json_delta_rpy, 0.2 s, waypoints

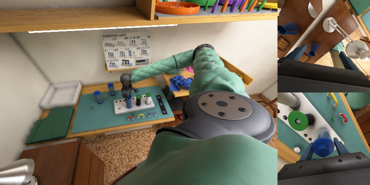R 598 -380 159, 1 0 -100, -53 85 0, 64. L 471 495 513, 0 0 -100, 0 -100 0, 110. Base. Head -43 46. Camera 119 -54 836, 50 -47 -73, -68 -73 0

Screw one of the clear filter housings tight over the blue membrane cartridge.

{"right": {"position": {"x": -0.9, "y": -0.5, "z": -0.3}, "rotation": {"roll": 0.0, "pitch": 0.1, "yaw": 2.5}, "grip": 0.50}, "left": {"position": {"x": -0.1, "y": -0.5, "z": 0.2}}, "head": {"pan": 0.1, "tilt": 0.0}}
